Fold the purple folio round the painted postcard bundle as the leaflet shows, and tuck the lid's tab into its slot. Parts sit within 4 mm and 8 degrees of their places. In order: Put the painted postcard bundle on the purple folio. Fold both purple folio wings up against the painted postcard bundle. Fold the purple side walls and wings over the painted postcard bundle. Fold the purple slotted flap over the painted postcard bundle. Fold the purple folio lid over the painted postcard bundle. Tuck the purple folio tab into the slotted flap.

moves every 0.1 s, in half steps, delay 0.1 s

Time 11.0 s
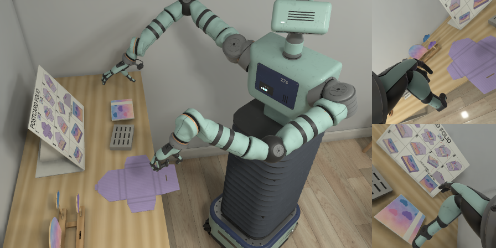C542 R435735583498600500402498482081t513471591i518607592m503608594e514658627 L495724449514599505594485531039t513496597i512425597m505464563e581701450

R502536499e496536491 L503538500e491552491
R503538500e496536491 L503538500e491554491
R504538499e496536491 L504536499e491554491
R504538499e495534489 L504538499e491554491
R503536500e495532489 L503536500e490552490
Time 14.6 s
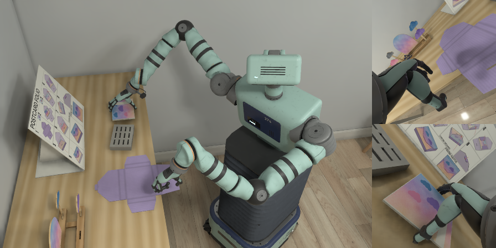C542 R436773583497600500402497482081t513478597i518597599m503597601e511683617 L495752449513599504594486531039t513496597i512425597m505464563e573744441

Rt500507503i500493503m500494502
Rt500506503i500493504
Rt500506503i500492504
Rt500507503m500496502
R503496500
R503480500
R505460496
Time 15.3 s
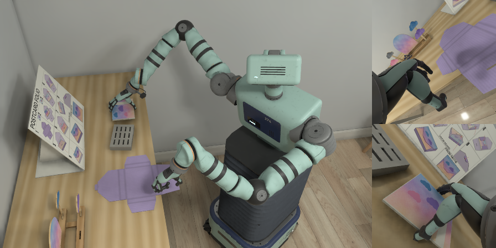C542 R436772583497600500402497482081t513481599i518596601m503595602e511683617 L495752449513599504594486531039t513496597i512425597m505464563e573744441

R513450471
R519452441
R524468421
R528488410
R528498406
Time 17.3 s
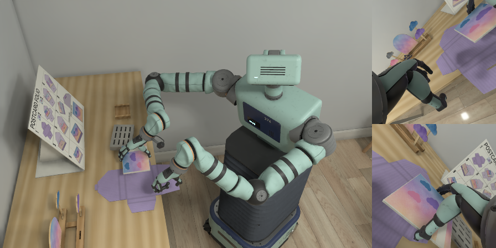C542 R462763490497600500402497483081t512482599i518596600m504596602e478726566 L495752449513599504594486531039t513496597i512425597m505464563e573744441

R521518430
R515532457
R510522480 L504496502
R505506496
R501498502
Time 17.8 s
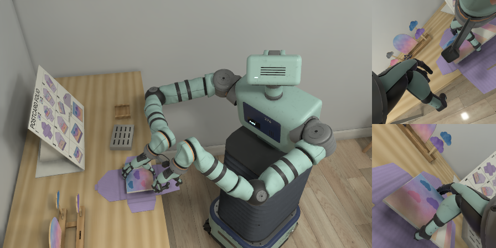C542 R466769476497600500402497483081t513482599i518596600m504596602e480731555 L495752449513599504594486531039t513496597i512425597m505464563e573744441

hold
R503498500
R503512500
R501524502
R500524500
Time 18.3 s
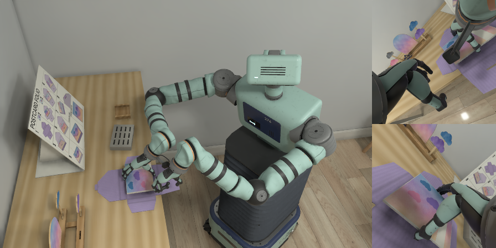C542 R466770476497600500402497483081t513482599i518596600m504596602e480732555 L495752449513599504594486531039t513496597i512425597m505464563e573744441

R502516499
R503506500
hold
hold
R503498500t502505502i500495502m499496501
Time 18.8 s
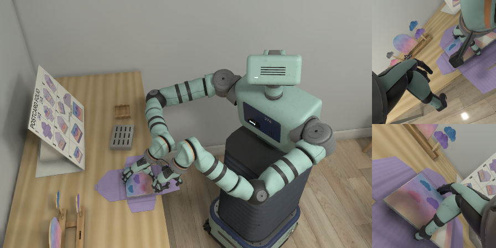C542 R465775476497600500402497483081t513482599i518596600m504596602e480734556 L495752449513599504594486531039t513496597i512425597m505464563e573744441

Rt500501501i500498501m500499501
Rt500499500i500501500m500501500
Rt498499499i500501499m500501499
Rt501498498i500502498m500502498
Rt499498498i500502498m500502498
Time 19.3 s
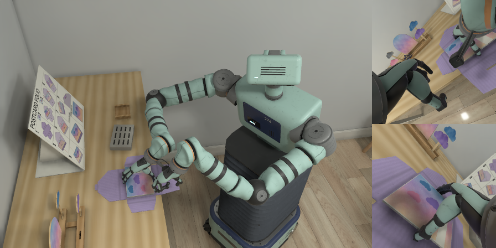C542 R465775476497600500402497483081t513480598i518598599m504598601e480734556 L495752449513599504594486531039t513496597i512425597m505464563e573744441

Rt499495497i500506496m500507495
Rt500493495i500507495m500508494
Rt500495496
hold
hold
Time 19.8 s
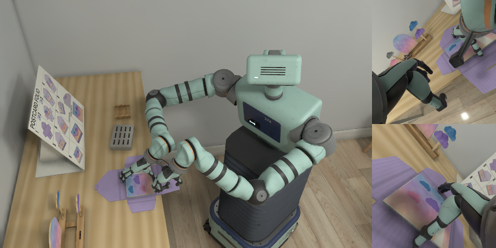C542 R465775476497600500402497483081t512473593i518606593m504606595e480734556 L495752449513599504594486531039t513496597i512425597m505464563e573744441

hold
R503494500
R503486500
R503476500
R503460500
R503448500
R503462500
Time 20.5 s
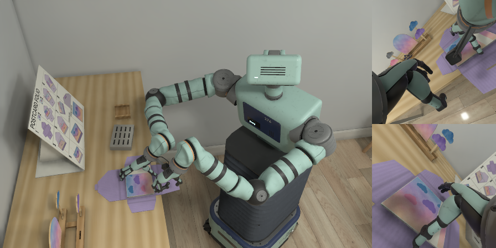C542 R465769476497600500402497483081t512473593i518606593m504606595e480730555 L495752449513599504594486531039t513496597i512425597m505464563e573744441

hold
hold
hold
Rt500500501i499499501m500499500
Rt500504504i498495504m499487503
Rt502508507i496490508m500452498
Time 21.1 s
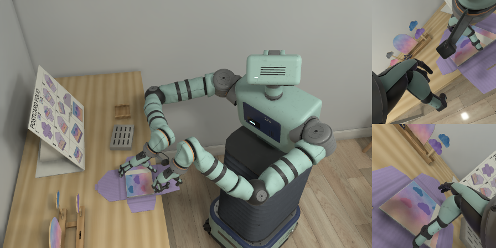C542 R465766476497600500402497483081t512473593i518605594m504605595e479729555 L495752449513599504594486531039t513496597i512425597m505464563e573744441

Rt502513508i496486509m501439481
Rt502513507i497487507m502450468
Rt500509504
Rt498505502
Rm500498494
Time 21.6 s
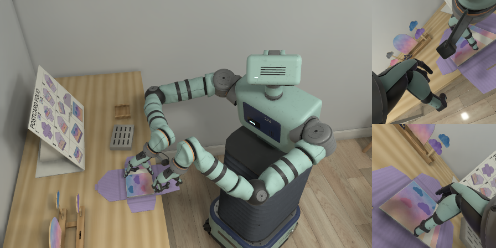C542 R465766476497600500402497483065t514488603i513590603m505539570e479729555 L495752449513599504594486531039t513496597i512425597m505464563e573744441

Rt499501500m500499495
R501496509500492500500t500506501i500495501 L497502500500494500500
R495498524498480501500t500509500i499490499 L489510498500484500500e498486494
R491498536497470502500t500508498i500489495 L482516499500476500500e497478490
R489498540497468502500t500507495 L480516497498474501500e494476495
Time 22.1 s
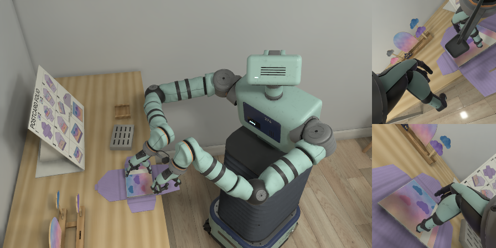C542 R465766479497600499403496475053t513495604i513583605m505537562e479730560 L494754449513599505592486536039t513496597i512425597m505464563e573743440

R488500538498468504500t500505494i500497494 L480516497500474503500e492476499
R490500537498468504500t500504495 L480518497501476502500e491474501
R493500538497466502500t500507500i500494499 L481518494501476502500e487478509
R491498539497466502500t499501498i500500499 L481516494500474500500e484486519
R490498537497468502500t500500499 L480518497498474501500e482490526
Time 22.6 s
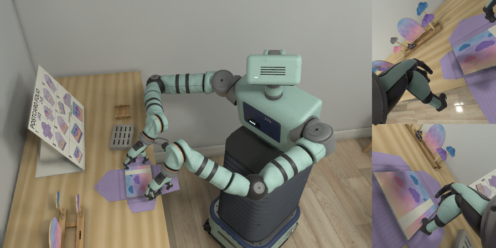C542 R461767490494600495418492444037t513505598i513573598m505537562e481729583 L487760447511599509579486560039t513496597i512425597m505464563e569736442

R490500537497468502500t500498498 L480518497498474501500
R490498537498468504500i500501500 L483516497501474502500
R491500539498468504500 L486518498500476503500
R491500536497466502500 L486520498498478501500
R492502530497466502500 L486524498500482500500
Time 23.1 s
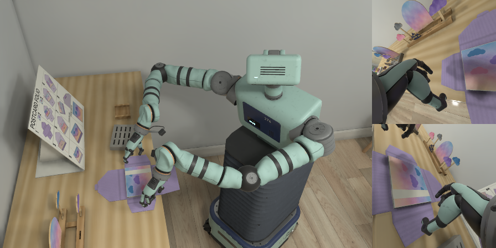C542 R458768500493599491437489423039t513504596i513575597m505537562e484724596 L481765447509599511564486576039t513496597i512425597m505464563e565733448

R493510525497474502500 L492526499498488501500
R494524519498486501500 L497528500
R499530513498494501500 L503526500
R502528506 L506520501501500502500
R503518500 L506512501
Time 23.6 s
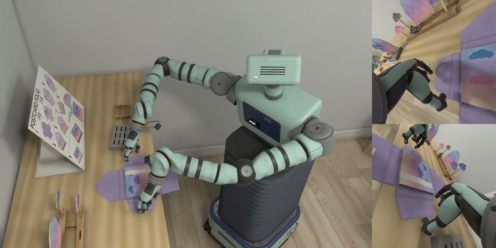C542 R456773506494599487454486413039t513504596i513575597m505537562e487722603 L478773447508599511556486582039t513496597i512425597m505464563e563733453

hold
R502506499
Li501501501
R502506499500500500500t501499501
R501504494 L501500502
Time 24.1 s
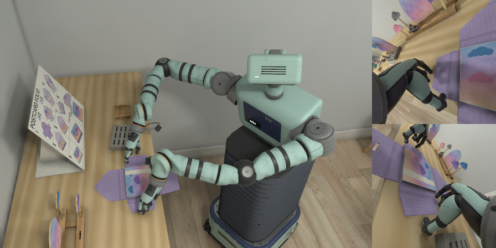C542 R456775506493599488454486413039t512505596i513575597m505537562e487723603 L478775447507599511556487582039t513496597i513425597m505464563e563734453

R502502489t502499501 L500500507
R503502483t502499501 L499498513
R503502483 L499498513
R503502490t503499501 L501498509i501501501
R504502495t503500501 Li501502501
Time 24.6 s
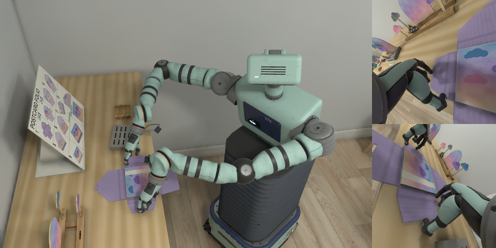C542 R456775503493599488454486412040t511503596i513575597m505537562e486725600 L477775449507599511556487582039t513496597i512424597m505464563e562733455

R504500495 L504498505
Rt504501501 L504496505
R503494498t505501501 L504490505i501503501
R505488496t505502500 L502484503i501504501
R505480496 L504478505
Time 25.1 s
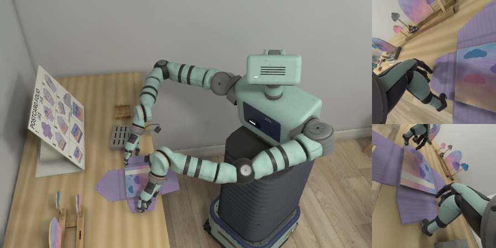C542 R456774503494599488454486412042t512502598i513575597m505537562e486724600 L477774449508599511556486582040t513496597i512423598m505464563e562733455

R505474494t504503499 L504474509i502505500
R506474491t504504499 L504474512i502506500
R506476488500500500500 L503478515i502507499
R505480486t504504499 L503480515
R507482485 L502484516i503509499
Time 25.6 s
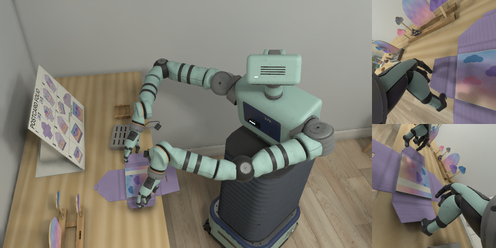C542 R456768501494599488454486412040t513503597i513575597m505537562e486722599 L477768451507599511556487582040t513496597i512423597m505464563e562730455

R506486488 L502488513i503509500
R505492489t503503499 L504492512
R502498499 L504496502i502508500
R501502514 L508502487
R499508526t499499500 L510508473i500501500
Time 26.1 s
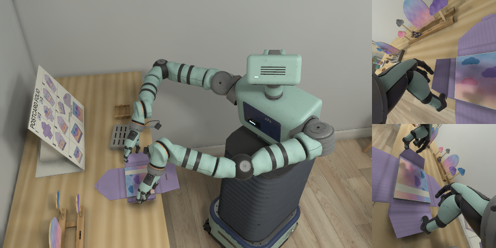C542 R456767500494599488454486412037t515506596i513575597m505537562e485722598 L477767451507599511556486582036t513496597i514430597m505464563e561730456

R498514528t498498500 L512514472i499495501
R493522520t497498500 L510522480i498494501
R480528507 L507528492
R482526499 L504526499
R492512499
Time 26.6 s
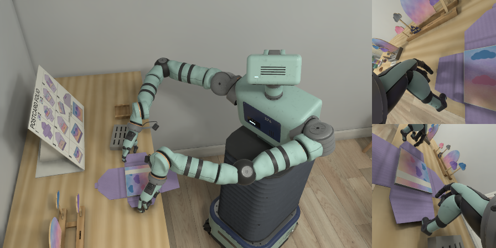C542 R452774505494599488454486412039t513504596i513575597m505537562e487723601 L478774446508599511556486582039t513496597i513426598m505464563e563733454

Li500500499
R503496500t500500501
hold
hold
R505496504 L500476507498500501500
R508496507 L497458517495500504500
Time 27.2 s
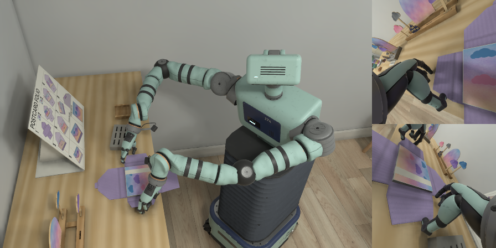C542 R452774505494599488454486412039t513504597i513575597m505537562e487724601 L478774446508599512556486582039t513496597i513426597m505464563e563734454

R509496509 L491468531485500511500
R510496507 L482490543475500516500e493498525
R510498507 L480504547471500518500e490498530
R511502505500498500500 L482508540476500518500e491496531
R510504500 L490516527485500511500e493494525
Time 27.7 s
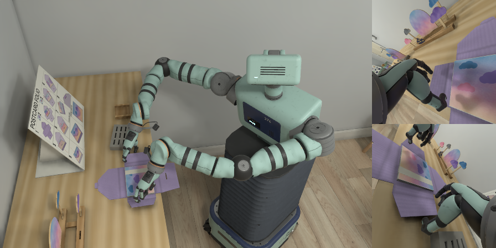C542 R454774507494599488454486412039t513504597i513575597m505537562e488722603 L473769455497600495557506582039t513496597i513426597m505464563e561732458

R510504497 L498520511e495494516
R508504494t501499500 L501514502e497498510
R507504490t503498500 L502504499501500502500
R505504486
R503502488t504498500
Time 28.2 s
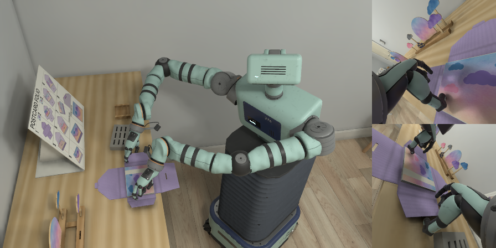C542 R455775506494599488455486412039t510505596i513575597m505537562e487723603 L471773458492599489556514582038t512495596i513426597m505464563e560731461

Rt504499501
R502500496t504499501
R502498496t505499501
R502496496 Lt501501501
R503488498 L504502499
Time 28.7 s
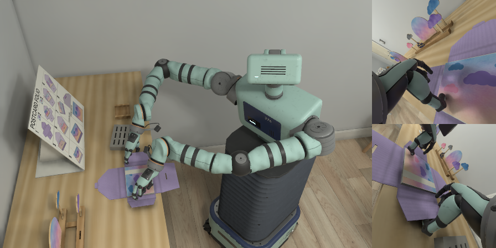C542 R456775505494599488455487412040t512504596i513575597m505537562e487724601 L471773458492599489556514582038t512495596i513426597m505464563e560731461

R502482499
R502486499t499501500 Lt502501501
Rt497501500
hold
hold
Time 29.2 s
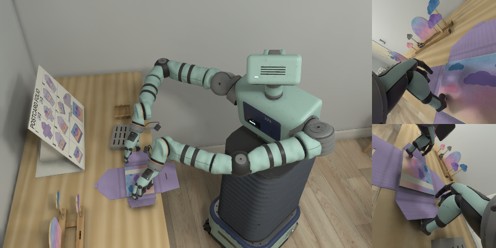C542 R456772504494599488455486412040t514503597i513575597m505537562e487723602 L471773458492599489556514582039t512496596i513426597m505464563e560731461

R500500493
R497502485 L503502500t502501501
R491504484 Le496492505
R487504485 L504502502
R483504483
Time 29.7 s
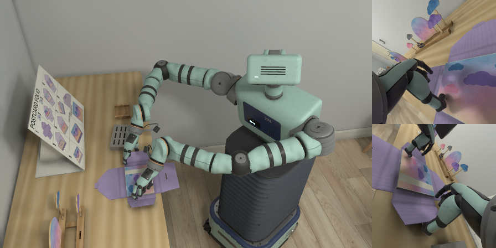C542 R454773502494599488455486412040t513504597i513575597m505537562e486725599 L470773458492599489556514582039t512496596i513426597m505464563e560730461

R481504481 Le496492505
R483502483t501501500 L504502502t503503500
R488502484 L504502502
R492502486t502501500 Le496492505
R498502487 L503502500t503504501
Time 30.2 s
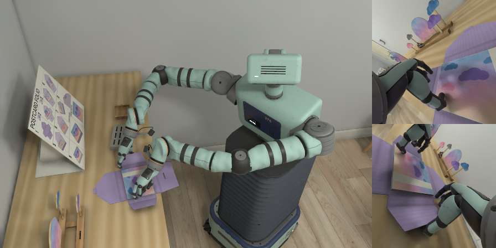C542 R449774498494599488455487412040t511503596i513575597m505537562e484729594 L470773459492599489556514582037t512494596i513426597m505464563e559727461

R502502489t503502500 Lt503505501
R503502490
R505502489t504502500
R505502489498502501500t505501500 L503500500
R505502489t505501500 L505486496t504504501e498488497
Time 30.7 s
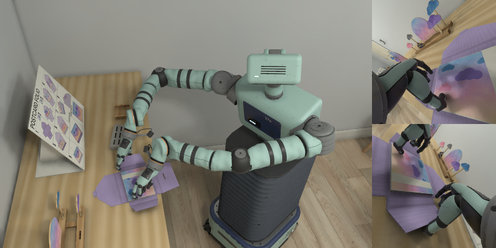C542 R449775496494599488455487412039t511504596i513575597m505537562e483730592 L470773459492599489556514582038t512496596i513426597m505464563e559727461

R506502491 L510474490503500498500
Rt504500500 L518474474513500491500t499500500
L525482460523500484500t497498499
L525490457529500482500t497497499
Rt503499501 L525500460529500482500
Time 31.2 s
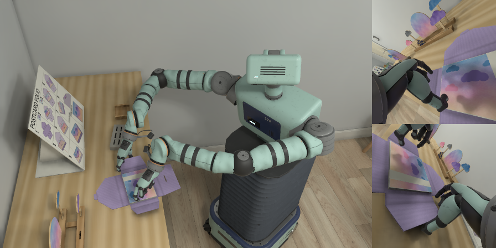C542 R449775494494599488455486412038t513506596i513575597m505537562e483730591 L474768453501600501557499582040t513497597i513426597m505464563e561723454

Rt503498501 L517518473518500487500
L511532487
Rt502498501 L508524497
hold
Rt502497501
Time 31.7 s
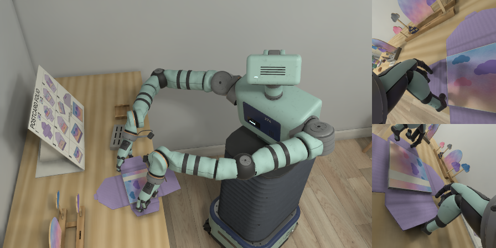C542 R449775494494599488455486412038t514505596i513575597m505537562e483730591 L477774448508599512556486582039t512496596i513426597m505464563e562725453

Li500500501
Rt501497501
R504500499500492500500t501496501 L503498500
R506498498500484500500 L503500500
R509498499498480501500t501496501 L506502501i500499500
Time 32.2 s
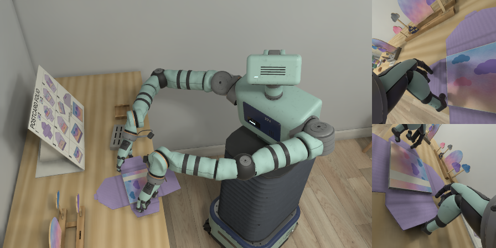C542 R449775494494599488457486411038t513505596i513575597m505537562e483730591 L477774448508599511556486582038t512496596i513426598m505464563e561725453

R509496499498482501500 L506502501
R508492497500490500500 L506502501
R507486492500496500500t500498500
R506482488t499501499 Li500499500
R506482488t499502499
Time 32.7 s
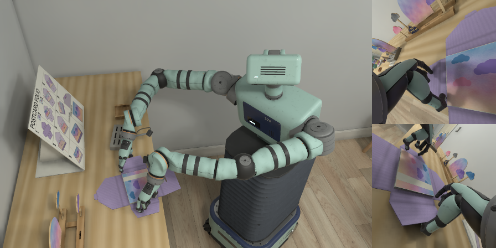C542 R451773493496599487468486406042t514502597i513575597m505537562e483730590 L476774448508599511556487582039t512496596i513426597m505464563e562726453

R506484488
R506488488t499502500
R505492494
Rt500502500 L506498501
R499502508 L508482497
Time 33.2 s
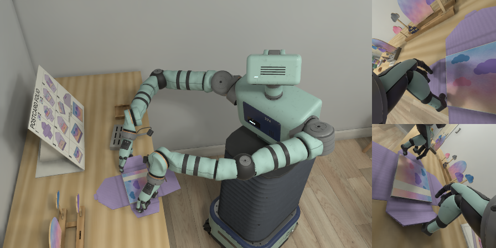C542 R452770490495599487468486406040t512504597i513575597m505537562e482729588 L476774448508599511556487582039t512496596i513426597m505464563e562726453

R494508519 L511466492501498502500
R493508525 L520470483501486502500
R492508523t500499500 L530486476500474500500i500501500
R485508516 L526508478500478500500
R476508508 L517526490502490499500
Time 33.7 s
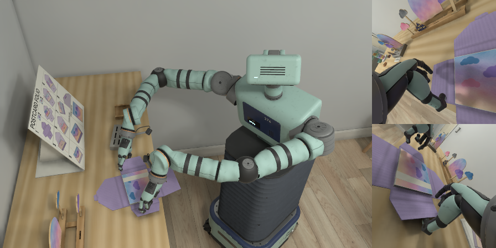C542 R450773495495599487468486406039t513505596i513575597m505537562e483729592 L480770444506599512547487587039t513496596i513425597m505464563e563724448

R474504499 L509520496502496499500
R481500494
R492498496 L506496501
hold
hold
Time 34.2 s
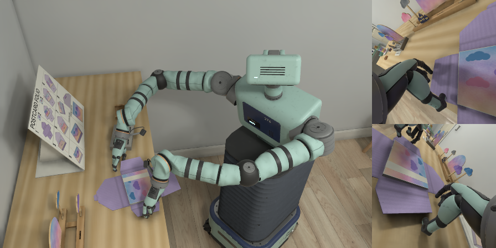C542 R444774495496599487468486406039t513504596i513575597m505537562e483731590 L481774443506599513543486589039t513496596i513426597m505464563e564727447

hold
R502498493 L504500502
R503500488500498500500 L502504503
R505500486 L502504503500498500500
R503500488 L502500506
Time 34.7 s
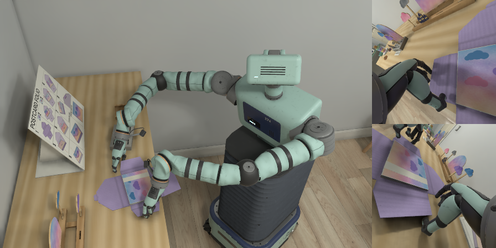C542 R444774493496599487469486406039t512504596i513575597m505537562e482731588 L481775443506599513543486589039t513496596i513426597m505464563e564727448

R505500489 L501498509
R504498492t501500500 L500498510
R504496492 L500494510
R504492492 L501492509
R506486491 L503488510
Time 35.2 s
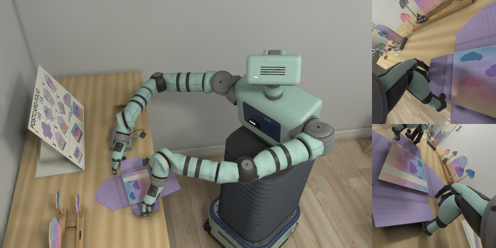C542 R444774490496599487469486406040t513504596i513575597m505537562e482732586 L480774446506599513542486590039t513496596i512425597m505464563e563727450

R507484492 L503484510
R505488496
hold
hold
R506492495 L503490508
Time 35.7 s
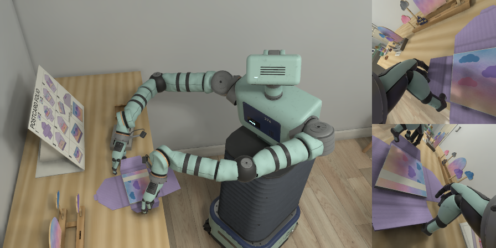C542 R445773489496599487469486406040t513504596i513575597m505537562e482732585 L480773447506599513542486590039t513496596i512425597m505464563e562726451

R509488491500502500500 L501484514500502500500
R509486489 L501484514
R509486489 L501488514i501501501
R508488487 L501490514
R508490487t501501500 L501490514
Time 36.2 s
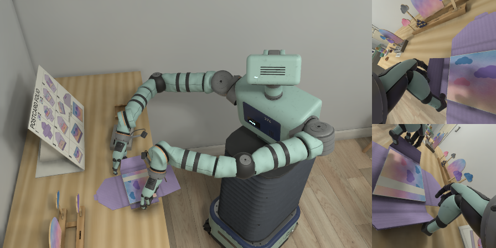C542 R446770487496599487468486406040t512504596i513575597m505537562e481731584 L479770450506599513543486589039t513496596i512425597m505464563e561724453

R508492487 L499492513
R508496487 L501496512m500500499
R506506491 L503506510i501502500
R505516494 L502516506
R503518498 L504520505i501502499
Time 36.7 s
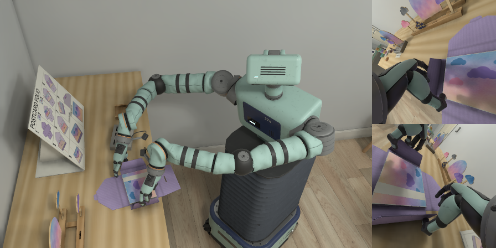C542 R447771484496599487468486406039t512504596i513575597m505537562e481732581 L477770453506599512543486589039t513496596i513425598m505464562e560723457

R502518499 L505528504m500500501
R499516498 L504534505m500500501
R498512497 L503536508
R498508497t501500500 L503536510i500502500
hold
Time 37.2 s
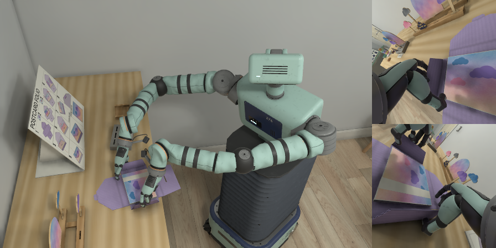C542 R448775484496599487469486406039t512504596i513575597m505537562e481734580 L478770452505599510542489590040t513496596i513425597m505462562e560724458

R498502497 Lm500502501
Rt502500501
hold
Rt503500501
Lm499504499
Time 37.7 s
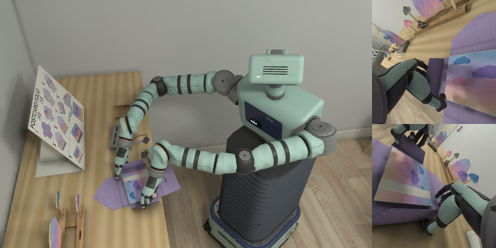C542 R448774483496599488469487406040t511503596i513575597m505537562e481734580 L478771451505599509541489590040t512496596i512424597m506461564e560724458

Lm499504498
Rt504501500 Li501504501
hold
Rt508503500 Lm499503497
Rt508504500 L499516518i503505500
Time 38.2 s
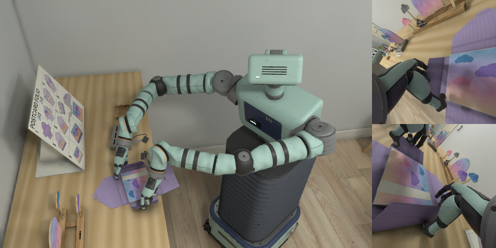C542 R447774484496599488469487406042t509502597i513575597m505537562e481734580 L478773451505599510541488591040t512496596i511423597m506463565e560725458

Rt509504500 Li503506500m498503496
Rt510505499 Li504508501m499503496
Rt510505499 L501506512i504511501m499501498
Rt510505499 L504498505504502499500i504512502
Rt510505499 L506490498i505512502m500499499e500488493
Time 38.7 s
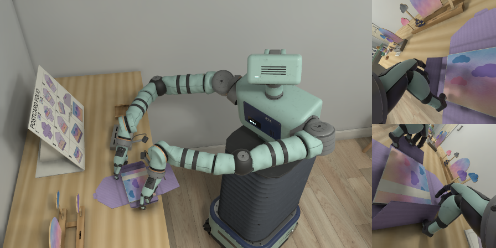C542 R447774485496599488469487406041t510503597i513575597m505537562e481734580 L478773452505599511541488590039t513496596i511421596m503467560e560725458

Rt510505499 L507484492i504511502m501498500
Rt509505499 L509484489502502499500i504510501
L512494489m501498502
Rt504502500 L512502486m501498503
Rt502501501 L513510483m501497504
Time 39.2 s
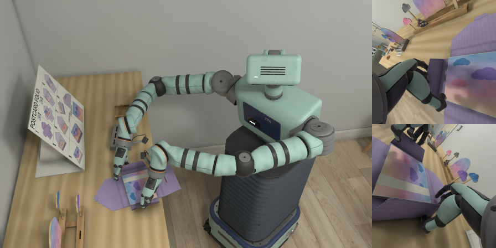C542 R447775484496599487469487406037t517506595i513575597m505537562e481734580 L479771449505599512541486590035t512496596i515429598m504466558e561723453

Rt501501501 L517512483i501504499
Rt500501501 L525512484i499501500m501498503
Rt499500501 L533510491i499499500m500498503
L538506502i498498500m500498503
Rt498499501 L539502509i498497500
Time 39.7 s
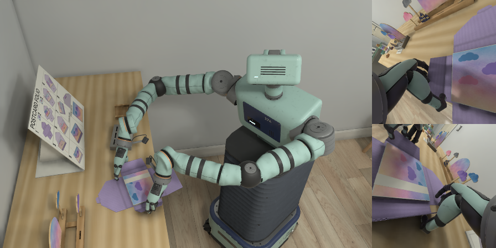C542 R447775484496599487468487406037t516506596i513575597m505537562e481734580 L484773446505599512541487590036t512496596i515431598m505463563e565726446

L535502514i498495500m500501500
Rt497499501 L527500513m500501499
Rt497498501
Rt496498501
Rt496498501 L503498500
